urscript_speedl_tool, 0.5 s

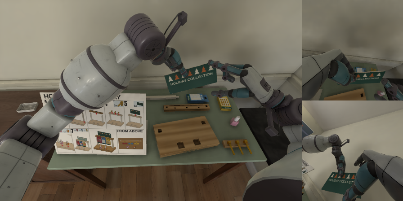R 234 327 381, -71 40 58, -32 -91 25, 76, tips 21 -7 153, 21 123 155, 8 55 93. L 128 337 431, 69 72 -10, 20 -32 -93, 0, tips 22 -51 153, 25 -69 154, 9 -55 79. Base. Camera 1430, 0 76 65, 100 0 0

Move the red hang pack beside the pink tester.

speedl(in_tool([0.010, -0.052, -0.018, 0.13, 0.02, 0.52]), a=5) # right
rq_move(93) # right
set_thumb([0.000, 0.000, 0.000]) # right
set_index([0.000, 0.000, 0.000]) # right
set_middle([0.000, 0.000, 0.000]) # right
speedl(in_tool([-0.058, 0.074, -0.127, 0.00, 0.00, 0.00]), a=5) # left
rq_move(255) # left
set_thumb([0.000, 0.000, 0.000]) # left
set_index([0.000, 0.000, 0.000]) # left
set_middle([0.000, 0.000, 0.000]) # left
set_base([0.000, 0.000, 0.000])
